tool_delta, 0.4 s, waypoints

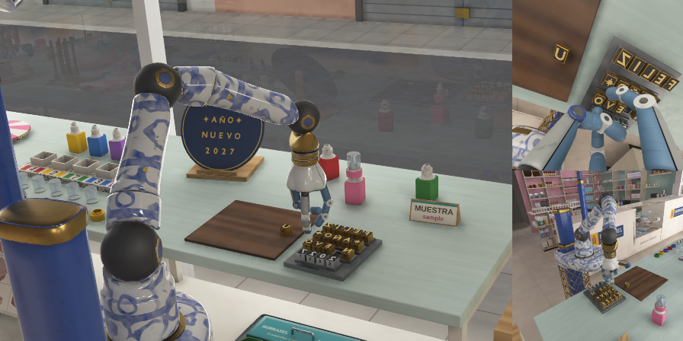R 43 868 1714, -2 100 -1, 79 1 -62, 33, tips 0 28 103, 21 11 147, -19 11 147. Base. Camera 938, -3 39 92, 100 9 0

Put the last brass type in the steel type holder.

R522414511499502494501t500500499i500499500m499500500
